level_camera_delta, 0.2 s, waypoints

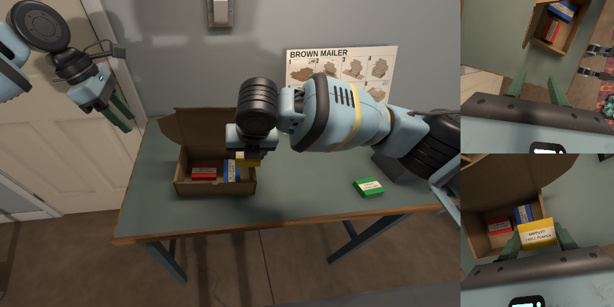R 47 376 346, 0 94 33, 100 -1 1, 64. L -254 287 378, 31 95 5, 20 -1 -98, 45. Base. Head -6 47. Camera 503, 0 73 68, 100 0 0

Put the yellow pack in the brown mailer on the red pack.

R440502507500500501493 L500499500500500500500 B500500500
